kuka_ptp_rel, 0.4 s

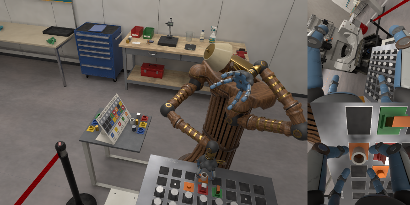R joints -22 90 -97 90 -90 83 -74, 361 363 967, 0 0 -100, 99 12 0, 80, tips 0 -49 178, 50 0 179, 0 50 179, -50 0 179. L joints 98 112 1 132 -75 100 -38, 336 339 1656, 95 16 -28, 10 -97 -22, 195, tips 0 110 179, 110 0 179, 0 -110 179, -110 0 179. Torso joints 334. Base. Camera 1164 1062 2346, -37 -71 -61, -90 44 3

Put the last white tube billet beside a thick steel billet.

R: PTP_REL {A1 -0.33, A2 -1.63, A3 -1.56, A4 -0.68, A5 -1.56, A6 -1.57, A7 -0.08}
R: GRIP(45.2)
R: SET_thumb({thumb_x 0.0, thumb_y 14.0, thumb_z 0.0})
R: SET_index({index_x -13.9, index_y 0.0, index_z 0.2})
R: SET_middle({middle_x 0.0, middle_y -13.9, middle_z 0.2})
R: SET_ring({ring_x 12.8, ring_y 0.0, ring_z 0.1})
